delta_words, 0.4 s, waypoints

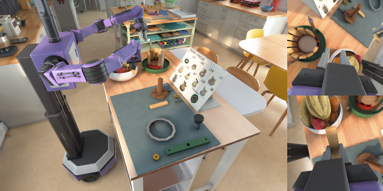R -81 554 1005, -11 84 54, 97 -2 22, 26. L -4 477 1276, 21 87 -44, -70 -18 -69, 34. Base. Camera 1674, -1 64 77, 100 1 0

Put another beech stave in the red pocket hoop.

R left 32 up 3 away 25 tipaway 11 cw 3 tipleft 4 close 26 L left 42 up 4 near 52 tipnear 11 ccw 17 tipleft 6 B500500500
